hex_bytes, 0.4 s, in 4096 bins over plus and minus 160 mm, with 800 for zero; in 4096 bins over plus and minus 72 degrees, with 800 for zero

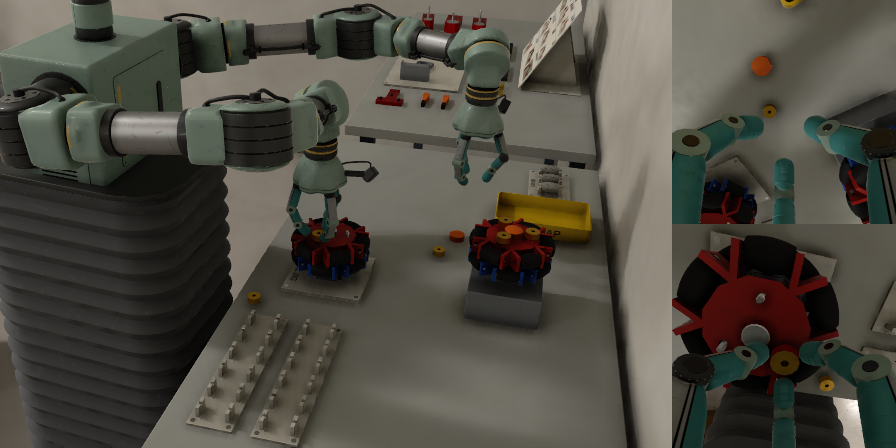R -14 711 1223, 0 100 0, -54 0 -84, 29, tips 0 -23 147, 20 11 147, -20 11 147. L 280 653 1347, 0 100 0, 98 0 -21, 38, tips 0 27 147, 23 -14 147, -24 -14 147. Base. Camera 1651, 1 50 87, 100 -2 0

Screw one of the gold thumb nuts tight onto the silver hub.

8047F582B806804BABFAE8008727CE77E7B67C48767B87C6800800800800800800BB3800800800800800800800800800800800800
